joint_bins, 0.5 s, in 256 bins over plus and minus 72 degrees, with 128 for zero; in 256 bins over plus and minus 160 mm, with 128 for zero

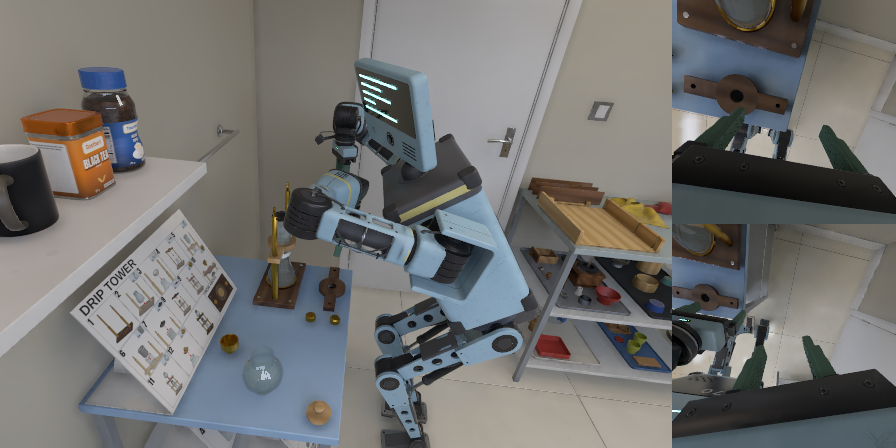R joints 146 48 -72 126 -58 108 -120, 362 -200 280, -1 0 -100, 41 -91 0, 51. L joints 139 5 -94 121 93 -85 116, 346 -35 114, 15 1 -99, 2 -100 -1, 104. Torso joints 271. Base. Camera 306 996 754, 5 -88 -48, -99 -9 7

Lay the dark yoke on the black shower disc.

128 129 128 128 128 128 127 118 128 127 128 127 128 128 128 240 128 124 185 129
